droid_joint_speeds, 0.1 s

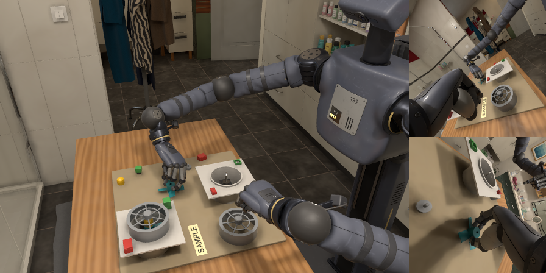R joints 68 34 -66 61 109 -81 -110, 615 -169 34, 29 19 -94, -55 83 0, 23, tips 15 25 125, 24 63 125, 6 63 125, -10 40 66, -22 39 59. L joints 49 51 -34 96 118 -73 -55, 508 172 178, 4 -45 -89, -7 89 -46, 0, tips 21 -44 80, 18 -46 124, 6 -44 74, -10 -40 66, -22 -39 60. Torso joints 646. Base. Camera 837 703 757, -31 -79 -52, -93 37 -2

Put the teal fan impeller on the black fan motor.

[0.06, 0.03, 0.03, 0.06, 0.01, -0.05, 0.08, 0.95, 0.004, 0.053, -0.020, -0.002, -0.026, -0.008, -0.005, -0.025, -0.013, 0.000, 0.000, 0.000, 0.000, 0.000, -0.010, 0.00, 0.00, 0.00, 0.01, 0.00, 0.00, 0.00, 1.00, 0.000, 0.000, 0.000, 0.000, 0.000, 0.000, 0.000, 0.000, 0.000, 0.000, 0.000, 0.000, 0.000, 0.000, 0.000, 0.001, 0.000, 0.000, 0.00]
